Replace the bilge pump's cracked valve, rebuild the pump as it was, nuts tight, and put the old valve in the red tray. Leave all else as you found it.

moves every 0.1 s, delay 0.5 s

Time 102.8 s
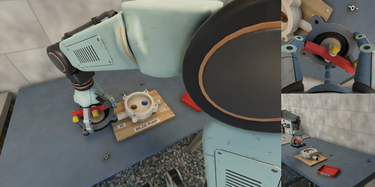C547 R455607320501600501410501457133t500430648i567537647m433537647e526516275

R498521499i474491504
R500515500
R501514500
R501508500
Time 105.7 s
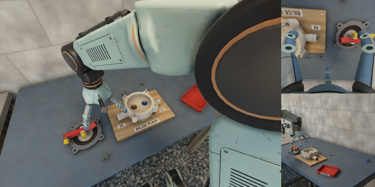C547 R463608324500600500400500503142t500412643i576544643m424544643e530515274

R532516516500516499500
R523521511501512499500
R512522506501507500500
R503519502
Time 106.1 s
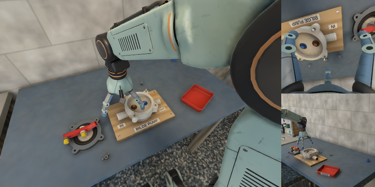C547 R484606334500600500406500533142t500412643i576544643m424544643e536513271

R500511500
hold
hold
hold
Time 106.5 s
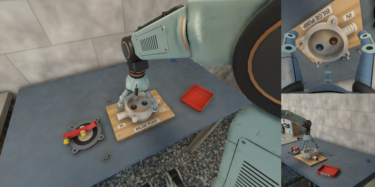C547 R498612341500600500416500555142t500412643i576544643m424544643e538513273

hold
Rt500507503i495497503m506497503
hold
hold
